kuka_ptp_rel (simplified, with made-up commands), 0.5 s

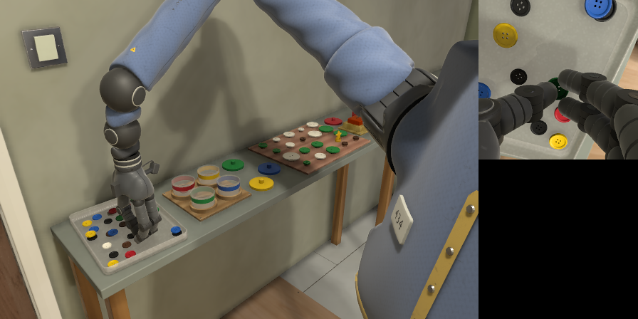R joints -39 133 21 124 -51 12 11, 616 -409 46, 1 0 -100, -76 64 -1, 0, tips 0 -12 176, 15 9 179, -15 11 178. Torso joints 554. Base. Camera 387 376 612, -2 -90 -44, -100 4 -3

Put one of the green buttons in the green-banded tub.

PTP_REL {A1 1.95, A2 -0.30, A3 -0.29, A4 0.27, A5 -0.95, A6 1.33, A7 -0.37}
SET_thumb({thumb_x 0.0, thumb_y 5.0, thumb_z -1.5})
SET_index({index_x 0.0, index_y -3.9, index_z -1.4})
SET_middle({middle_x 0.0, middle_y -1.9, middle_z -1.1})
